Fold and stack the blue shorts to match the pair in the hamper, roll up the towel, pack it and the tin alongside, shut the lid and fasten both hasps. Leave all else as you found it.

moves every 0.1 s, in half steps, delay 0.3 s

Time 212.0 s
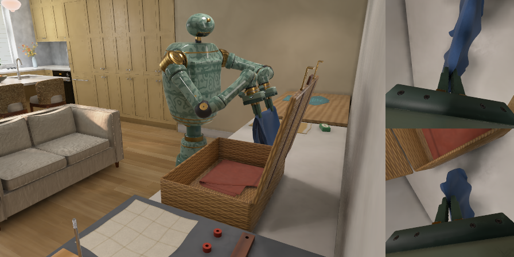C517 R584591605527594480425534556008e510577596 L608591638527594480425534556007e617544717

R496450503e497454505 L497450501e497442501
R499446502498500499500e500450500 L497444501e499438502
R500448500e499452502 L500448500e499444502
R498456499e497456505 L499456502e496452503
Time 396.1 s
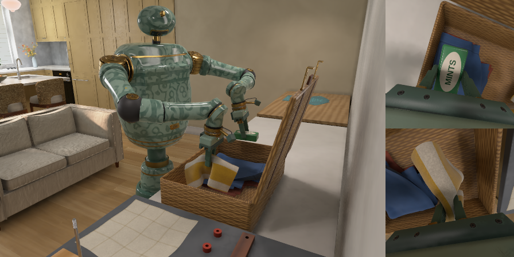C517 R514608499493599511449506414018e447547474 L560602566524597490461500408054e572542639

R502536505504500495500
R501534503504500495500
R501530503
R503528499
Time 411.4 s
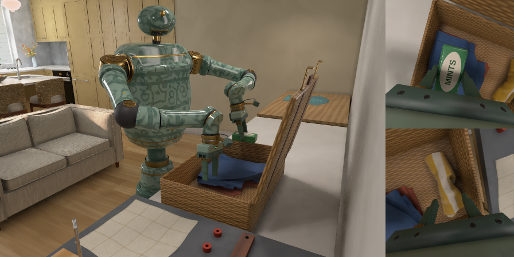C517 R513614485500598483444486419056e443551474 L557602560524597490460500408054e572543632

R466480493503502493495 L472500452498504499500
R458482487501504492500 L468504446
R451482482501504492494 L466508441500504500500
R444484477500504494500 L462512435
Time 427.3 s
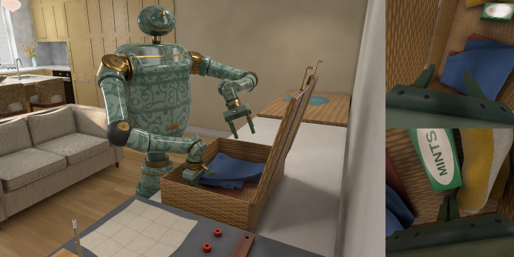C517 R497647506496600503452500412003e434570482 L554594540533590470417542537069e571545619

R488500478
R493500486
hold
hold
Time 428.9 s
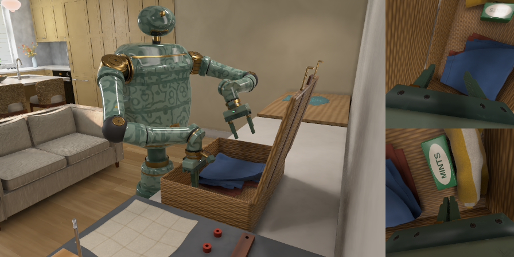C517 R500634503503600498452500412003e432565477 L554594540533590470417542537069e571545619

R571494473491500485500
R571494473491500485500
R570496472492500484500
R565500473492500484500
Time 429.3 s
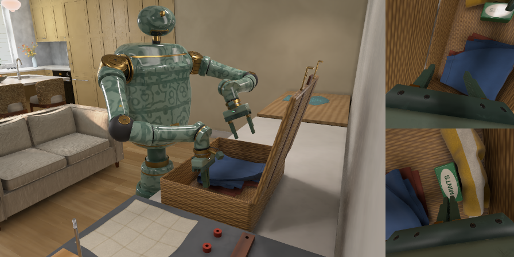C517 R513632499513599492452499412003e437565479 L554594540533590470417542537069e571545619

R560504475493500486500
R560508475493500486500
R560512475491500485500
R552516478491500485500
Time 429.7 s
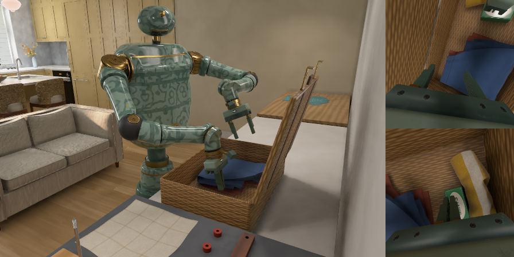C517 R527632493523596487452499412003e444565482 L554594540533590470417542537069e571545619

R545520480493500486500
R535524484495498487500
R522526488495498491500
R513532490496500494500
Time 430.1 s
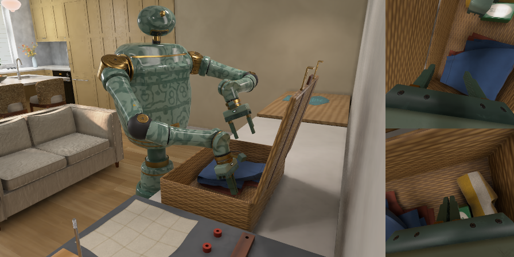C517 R539635488532593482452499412003e451566487 L554594540533590470417542537069e571545619

R507538488
R503536488
R498528488
R496514490
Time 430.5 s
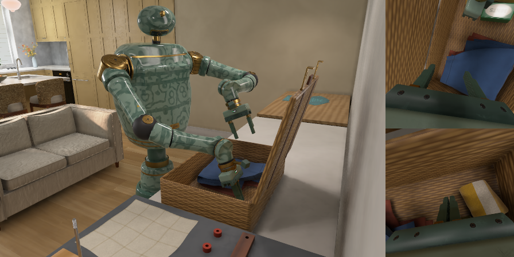C517 R544641485537591479452499412003e455568491 L554594540533590470417542537069e571545619

R496504490
R495500487
R493500486
R493500484
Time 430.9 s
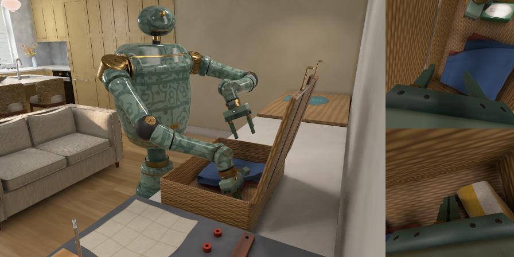C517 R544646483537591479452500412003e456569493 L554594540533590470417542537069e571545619

R493498484
R490498481
R489500480
R489500480
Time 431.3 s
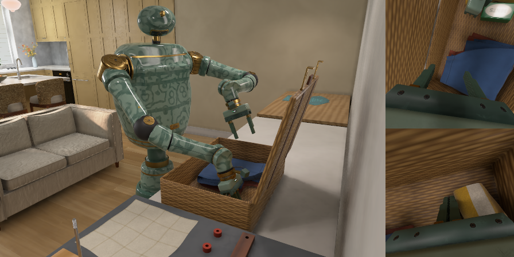C517 R543646480537591479452499412003e455569492 L554594540533590470417542537069e571545619

R490498483
R494498489
hold
hold
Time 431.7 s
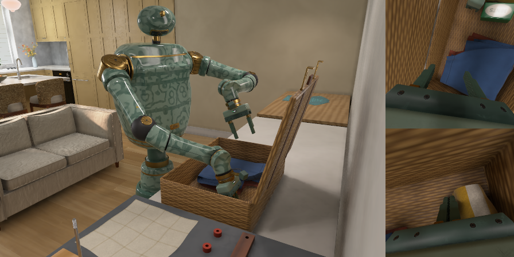C517 R541646476537591479452499412003e453568491 L554594540533590470417542537069e571545619

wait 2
R500498506
R502496512
R503492514
R503486514502500501500
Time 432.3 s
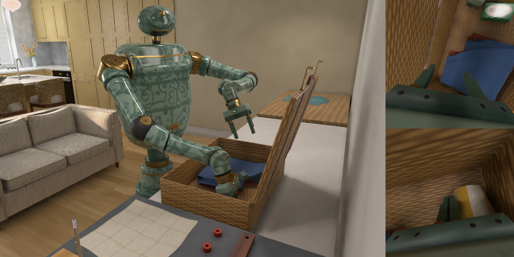C517 R540646475537591479452499412003e453568490 L554594540533590470417542537069e571545619

R500482511
R497476507
R491464507501502503500
R482450508503504503500
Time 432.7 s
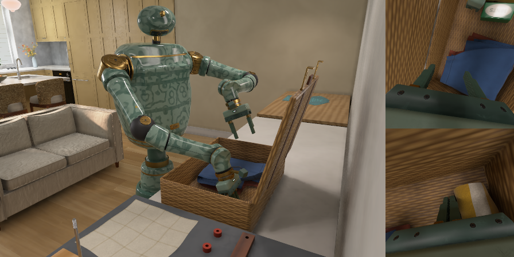C517 R541644477537591480452500412003e453568490 L554594540533590470417542537069e571545619

R474436511502504505500
R467426512502502505500
R460426514504504506500
R453430513504506506500
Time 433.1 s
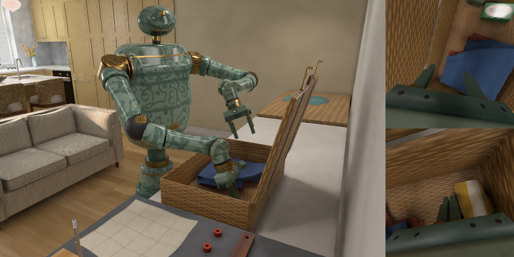C517 R538636479535592480450500413003e450566486 L554594540533590470417542537069e571545619

R443434507504506506500
R432436498504506506500
R417434488505506509500
R409438480505508509500
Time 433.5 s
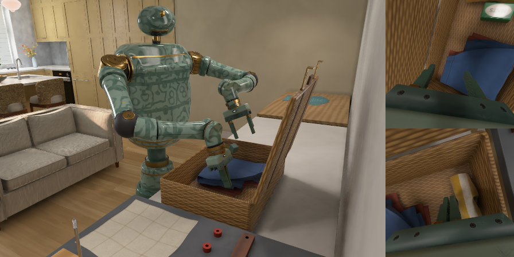C517 R529620482531593481448500415003e442561478 L554594540533590470417542537069e571545619

R404446476506508507500
R402458475506508507500
R401472477505508509500
R408486477503506508500
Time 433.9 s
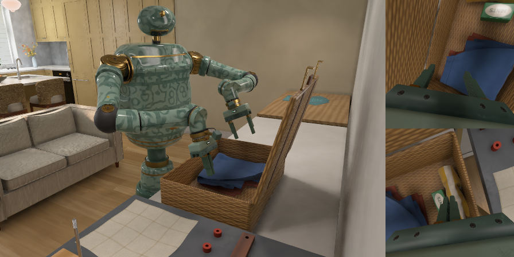C517 R512607479527595482444500417003e429554470 L554594539533590470417542537069e571545619

R411494479502506505500
R414500478503508503500
R418502479501508503500
R420504480501508503500
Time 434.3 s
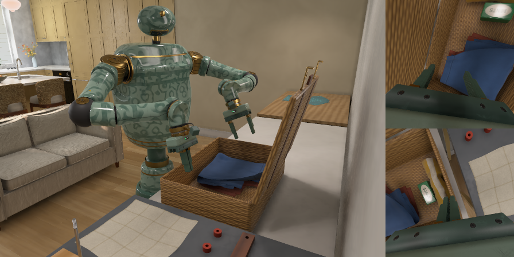C517 R492602473522596483440500420003e411547466 L554594540533590470417542537069e571545619

R422506479501506503500
R427508479502506501500
R431510478502506501500
R435512480501506503500
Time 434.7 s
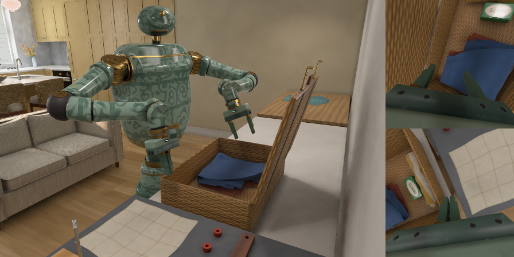C517 R475603469520597483435500424003e395542467 L554594540533590470417542537069e571545619

R439512480501506503500
R443514481
R448514483502504501500
R458512487502504501500
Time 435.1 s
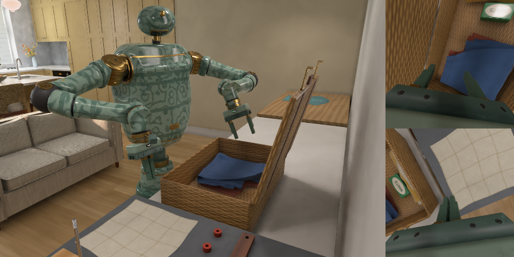C517 R461605464518597483432500427003e381536471 L554594540533590470417542537069e571545619

R475508492
hold
hold
R499498502
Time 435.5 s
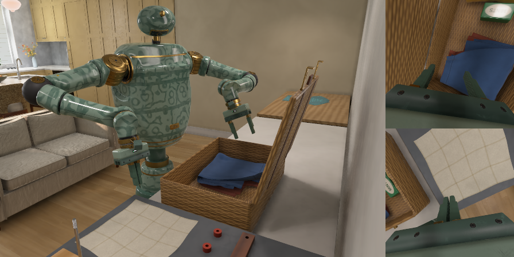C517 R451608460517597484430501429003e374531474 L554594540533590470417542537069e571545619

L499498502
R499492502e500494500 L499492502e499494502
R500480500e499484502 L502480501e497480503
R500466500498500499500e498474504 L500466500e494466504
R499456502e498464504 L499454502e494454504
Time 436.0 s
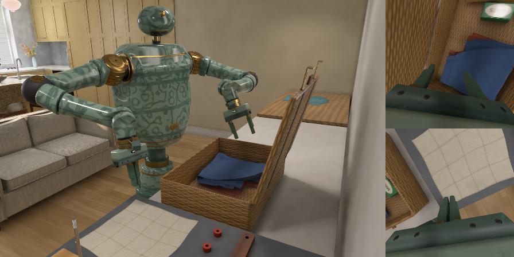C517 R451608460517597484430501429003e373531475 L554594540533590470417542537069e571545619

R499446502e498460504 L497444501e497448503
R500444500e497460503 L500444500e497446501
R500452500e498462504 L500452500e497452501
R500460500e499464502 L500460500e497458503
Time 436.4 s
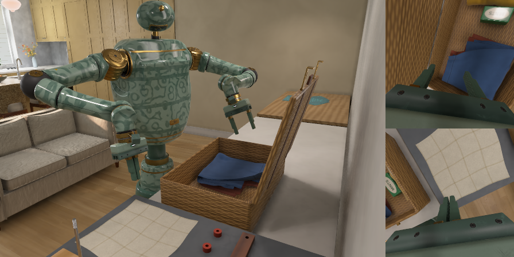C517 R451602460517597483430500429003e372525476 L554587540533590470417542537069e570538620

R500460500e499466502 L499460502e495460502
R499458502e499466502 L499458502e497460503
R499464502e499468502 L500464500e497462503
R500464500e501468503 L500464500e495462502
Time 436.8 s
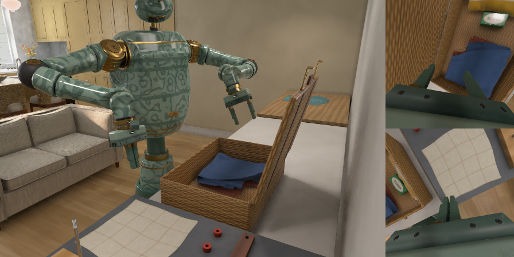C517 R451591460518597483430500429003e372517476 L554577540533590470417542537069e570528620

R500458500e499462502 L500458500e497456503
R500456500e501460503 L500456500e497456501
R499460502e501464503 L499460502e497460501
R499460502e499466502 L500460500e497460501
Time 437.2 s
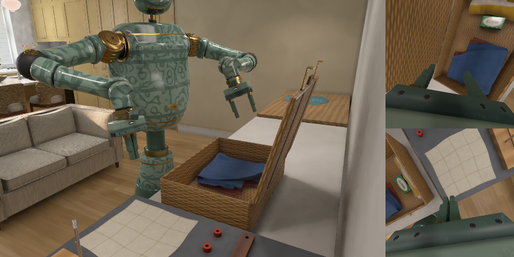C517 R451583460517597483430500429003e372510477 L554569540533590470417542537069e569519621

R498464499e501468503 L500464500e497462501
R498472499e504470502 L500472500e495468502
R500486500 Le497482503
hold
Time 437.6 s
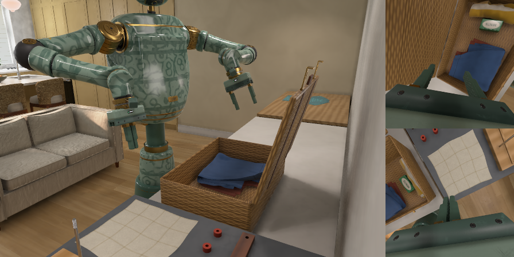C517 R451575460517597483430500429003e371502477 L554560540533590470417542537069e568510621

L499500502
hold
hold
hold
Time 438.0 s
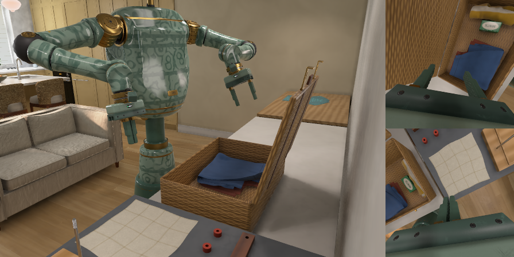C517 R451571460517597483430500429003e372498478 L554557540533590470417542537069e567506621

E512493
E538479
E571461
E598448
E606443
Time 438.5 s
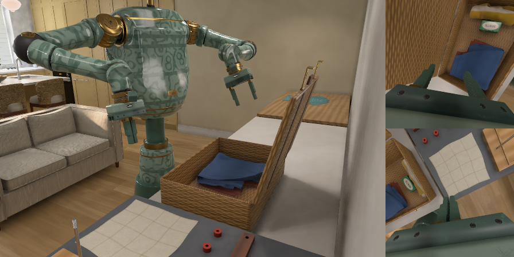C517 R451571460517597483430500429003e372498478 L554556540533590470417542537069e568506621

E593450
E562467
hold
hold
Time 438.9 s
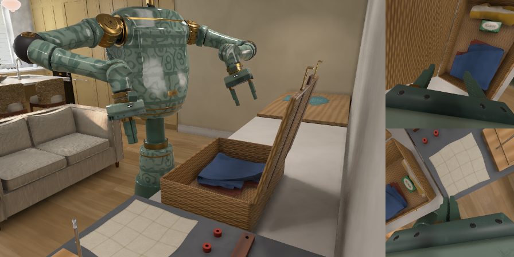C517 R451571460517597483430500429003e372498478 L554556540533590470417542537069e568506621

hold
hold
hold
hold
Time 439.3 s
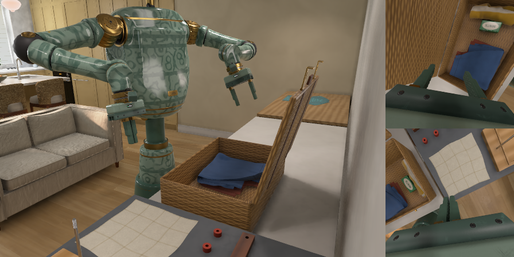C517 R451571460517597483430500429003e372498478 L554556540533590470417542537069e568506621

L503486490499500498500
L507472478
L510462469499500496500
R498500501501500502500 L513458466498502494500
L517454461498502494500
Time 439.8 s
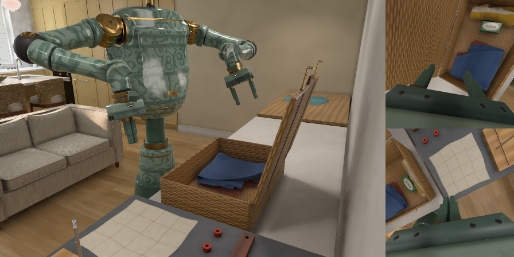C517 R451571460517597483430500429003e372498478 L554555538533589470417543536069e568506621

L521452461500502493500
L523452457499502491500
L526452454499502491500
L530452452497502492500
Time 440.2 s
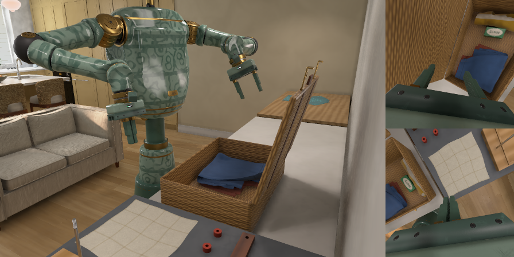C517 R451571460517597484430500429003e372498478 L558546531536588469419546537069e568501615

L533452452497502492500
L536452450498502494500
L540452449499502496500
L545454449
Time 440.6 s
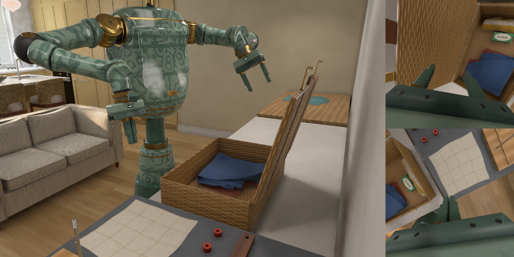C517 R451571460517597484430500429003e372498478 L564536521541585468423551538069e566496607

L546458450499502498500
L547464452498504497500
L549474455
L550486460
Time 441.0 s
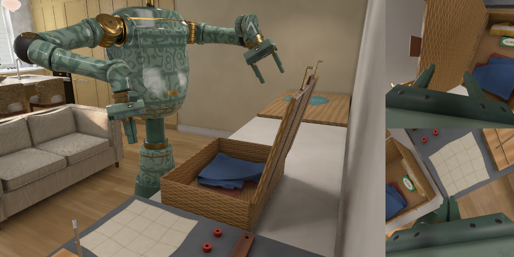C517 R451571460517597484430500429003e372498478 L573526510542585468424553539069e564491599

L551496464
L548500468
L546500472
L543502477
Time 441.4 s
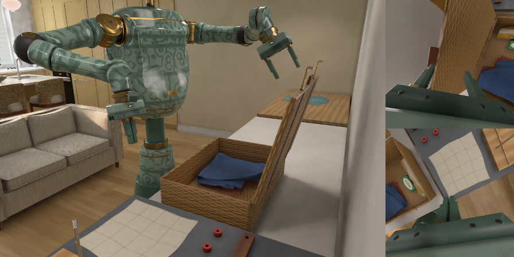C517 R451571460517597484430500429003e372498478 L583522501543584467426554540069e560489592

L537504483
L523502491
L508500497
hold
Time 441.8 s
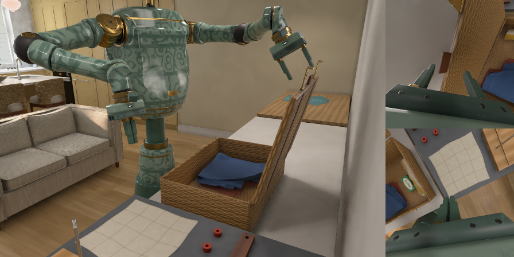C517 R451571460517597484430500429003e372498478 L593522495543584467426554540069e555488585

hold
L502506499
L505510497502500499497
L507514495
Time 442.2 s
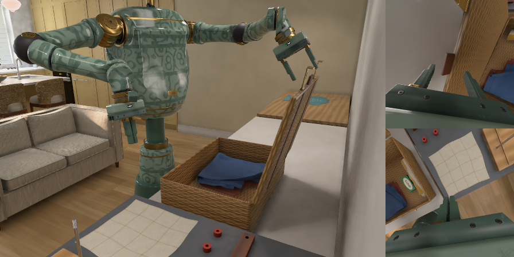C517 R451571460517597484430500429003e372498478 L594523494543584466426554540069e554487583

L507516495
L507518493499502498500
L508518494
L508518494
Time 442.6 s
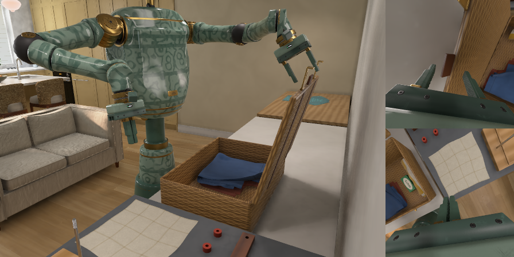C517 R451571460517597484430500429003e372498478 L596525494543584467426554540066e553488582

L507518495
L505514494
L505512497
hold
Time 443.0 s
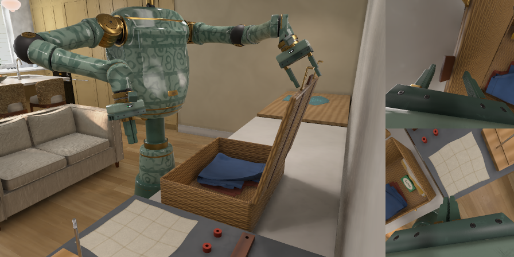C517 R451571460517597484430500429003e372498478 L597529492543583466427555540066e551489580

hold
L500498500
hold
hold
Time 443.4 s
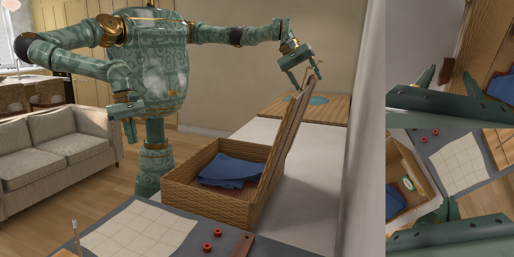C517 R451571460517597484430500429003e372498478 L598531491544583466427555540066e549490578

L498498501500500500490
L495498503500500500489
L492498506
L489496508
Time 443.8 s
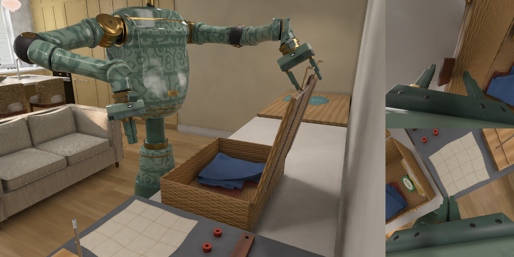C517 R451571460517597484430500429003e372498478 L598531491544583466427555540065e549490578

L483492510
R500498500 L478492513500500500495
L472490515
L469490519500500500497
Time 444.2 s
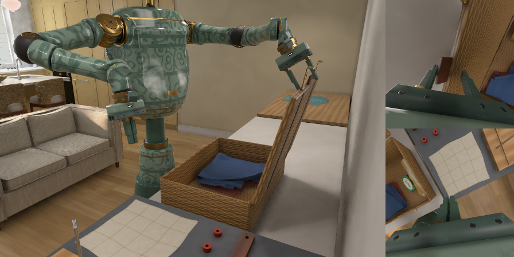C517 R451571460517597484430500429003e372498478 L596531492544583466427555540055e551490580

L465490520
L462492522500500500496
L459492524e519496523
L455494527501500502497
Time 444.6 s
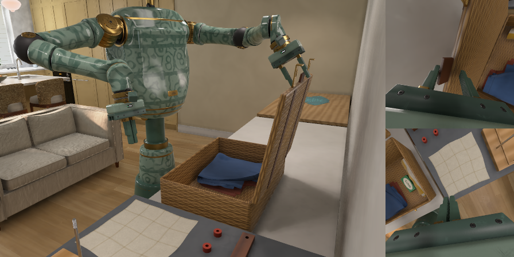C517 R451571460517597484430500429003e372498478 L590528495544583466427555540048e555492585

L454494525
L454496525500500500497
L454498525
L452498526
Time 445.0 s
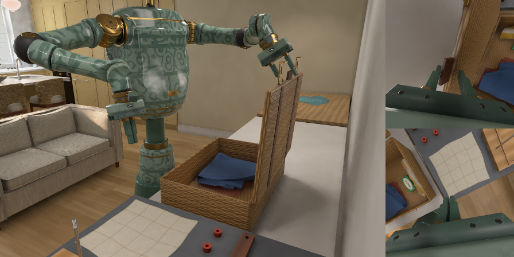C517 R451571460517597484430500429003e372498478 L581527500544583466427556540041e559492591

L452500526
L455502527502500499496
L455506527
L454506525
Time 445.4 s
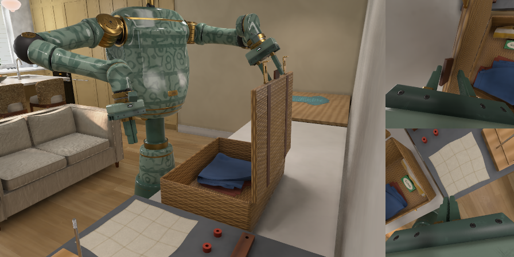C517 R451571460517597484430500429003e372498478 L572527506545582465427556540038e561492595

L454508525
L454508525500500500496
L454510525
L454512525
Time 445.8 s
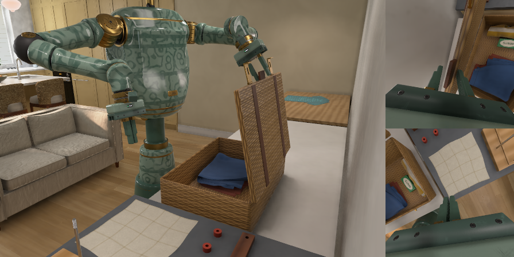C517 R451571460517597484430500429003e372498478 L562528511545582465428556540034e563492597

L459514524
L462514522500500500497
L465514520
L468512518500500500493
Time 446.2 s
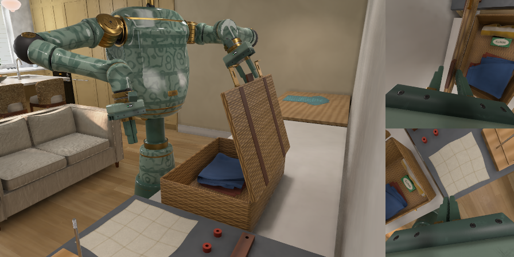C517 R451571460517597484430500429003e372498478 L552530516545582465428557540030e563492598

L473510514
L476508512
L483508510
L484508509
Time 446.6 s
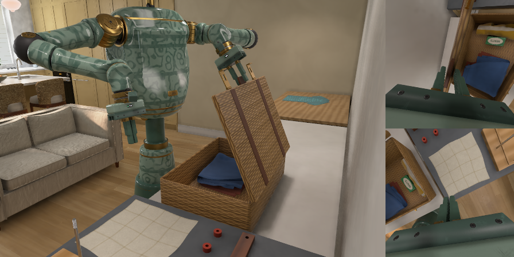C517 R451571460517597484430500429003e372498478 L545533520545582465428557540020e563493598

L490506507
L497502502
hold
hold
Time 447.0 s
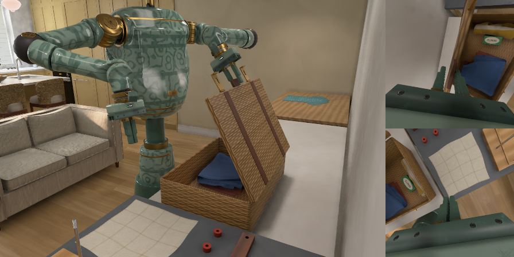C517 R451571460517597484430500429003e372498478 L541535522545582465428557540021e563493597

L497502502499500498500
L491504504
L486506508
L483508510
L483506510
